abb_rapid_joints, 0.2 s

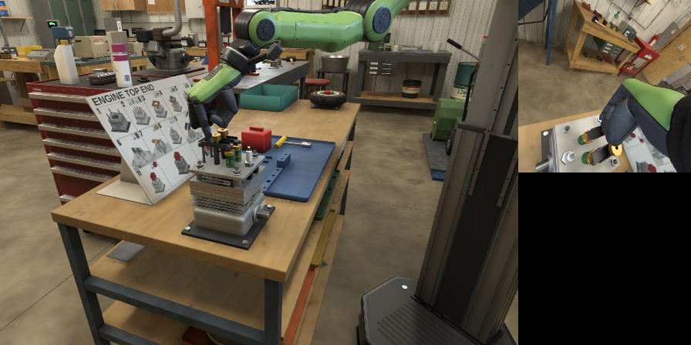R joints 45 4 47 -56 5, 721 -205 1037, -1 0 -100, 99 -12 -1, 0, tips 21 44 80, 16 53 126, 6 43 75, -10 40 66. Torso joints 923. Base. Camera 969 365 1240, -48 -77 -42, -85 53 -1
MoveAbsJ [45.3,3.9,47.4,-56.2,4.8], vmax, fine, tool0;
g_MoveTo 0.0;
Set_thumb [21.1,43.9,80.4];
Set_index [16.3,53.4,126.1];
Set_middle [6.1,43.3,74.6];
Set_ring [-10.2,40.1,65.9];
Set_torso [923.4];
Set_base [0.0,0.0,0.0];

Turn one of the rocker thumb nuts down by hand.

MoveAbsJ [39.6,4.1,58.3,-61.2,5.1], vmax, fine, tool0;
Set_thumb [20.9,43.8,81.3];
Set_index [16.8,49.0,125.0];
Set_middle [5.9,42.8,75.0];
Set_ring [-10.2,40.1,65.8];
